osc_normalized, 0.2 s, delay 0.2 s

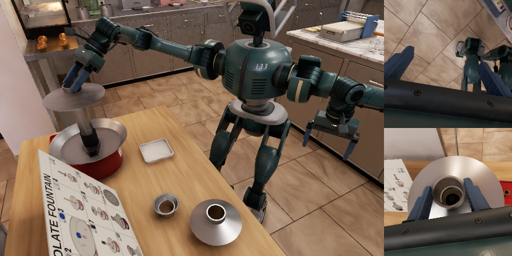R 646 -364 348, 74 -18 -65, -23 -97 0, 53. L 279 359 151, 0 0 -100, 0 -100 0, 110. Base. Camera 1003 349 668, -66 -47 -58, -56 83 -2

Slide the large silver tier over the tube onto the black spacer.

[-0.004, -0.001, -0.117, 0.000, 0.000, 0.000, 0.09, 0.000, 0.000, 0.000, 0.000, 0.000, 0.000, -1.00, 0.000, 0.000, 0.000]
